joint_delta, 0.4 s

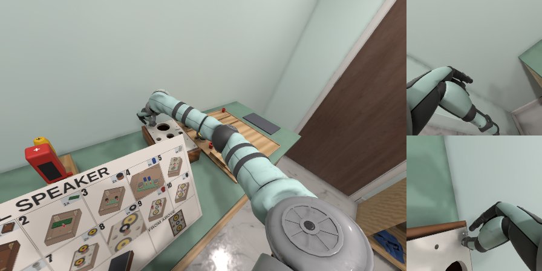R joints 76 48 -45 57 77 -63 3, 751 -298 99, 18 -26 -95, 87 50 3, 8, tips 12 24 105, 13 53 106, 5 37 61. L joints 57 127 -36 114 113 -58 53, 480 452 317, 13 3 -99, -97 -20 -14, 61, tips 13 11 103, 13 -89 104, 5 -37 63. Torso joints 162. Base. Head -43 29. Camera 184 -61 527, 51 -60 -62, -66 -73 16

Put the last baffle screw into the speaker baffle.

R508505503505508485506501t500500500i500501500m500500500 L500500500500500500500501t500500500i501500500m501501500 B500500500 E501500
